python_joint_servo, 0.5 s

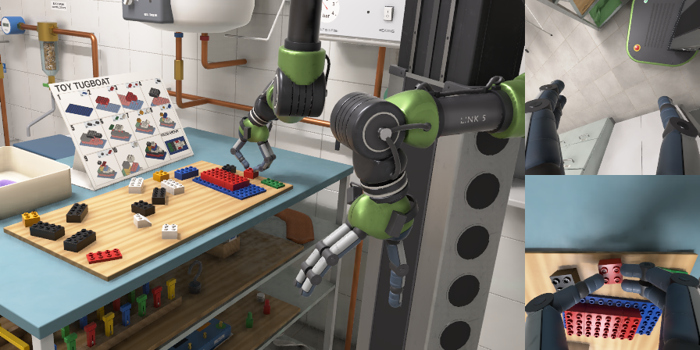R joints 101 -4 88 36 -65 113, 62 -613 34, 0 0 -100, -71 70 0, 20, tips 0 -19 129, 12 18 130, -12 18 131. L joints 1 -50 136 0 -109 -1, 148 221 140, 28 0 -96, -96 0 -28, 126, tips 0 75 145, 12 -74 147, -12 -74 147. Torso joints 724. Base. Camera 470 819 529, -28 -90 -32, -96 28 5
right.servo_j([1.767, -0.068, 1.539, 0.636, -1.130, 1.978])
right.gripper.move(0.020)
right.move_thumb(0.000, -0.019, 0.129)
right.move_index(0.012, 0.018, 0.130)
right.move_middle(-0.012, 0.018, 0.131)
left.servo_j([0.015, -0.878, 2.373, -0.007, -1.911, -0.016])
left.gripper.move(0.126)
left.move_thumb(0.000, 0.075, 0.145)
left.move_index(0.012, -0.074, 0.147)
left.move_middle(-0.012, -0.074, 0.147)
torso.move(0.724)
base.move(0.000, 0.000, 0.000)

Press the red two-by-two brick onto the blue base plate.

right.servo_j([1.767, -0.067, 1.524, 0.640, -1.117, 1.968])
right.gripper.move(0.000)
right.move_thumb(0.000, -0.006, 0.124)
right.move_index(0.012, 0.007, 0.127)
right.move_middle(-0.012, 0.008, 0.127)
left.servo_j([0.012, -0.878, 2.373, -0.006, -1.911, -0.013])
